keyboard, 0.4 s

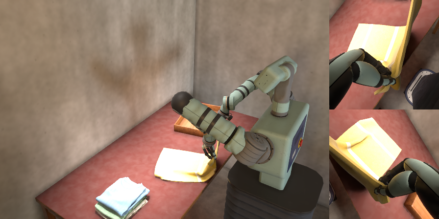R 286 964 1383, 27 95 -15, -93 29 22, 0, tips 13 32 106, 19 41 105, 4 42 106. L 227 966 1187, 41 89 -20, 55 -42 -72, 0, tips 16 -29 106, 19 -43 106, 4 -36 102. Base. Camera 1151, -1 50 87, 100 2 0

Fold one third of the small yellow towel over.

R> a9 f17 w3 k1 l2 L> a9 f16 w1 k2 q2
